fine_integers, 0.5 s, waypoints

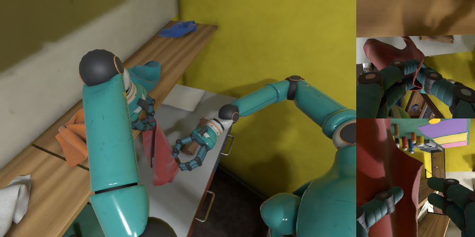R 465 -30 1070, 34 90 -25, -93 36 1, 30, tips 0 -24 146, 12 23 147, -12 23 147. L 536 -10 1245, 4 -39 -92, 7 -92 39, 0, tips 0 8 145, 12 -3 146, -12 -3 148. Base. Camera 235 281 1659, 40 -58 -71, -86 -51 -7
46524,-3031,107028,-10793,15812,8419,3007,0,-2440,14565,1151,2266,14665,-1152,2289,14659,53631,-970,124526,27427,1061,306,0,0,804,14534,1151,-310,14601,-1152,-251,14762,0,0,0

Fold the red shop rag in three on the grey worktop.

47376,-907,106366,-10748,15849,8377,2987,0,-2434,14523,1152,2212,14652,-1152,2236,14646,53569,-972,124516,27413,1243,339,0,0,-504,13897,1151,528,14218,-1152,993,14177,-13,20,4
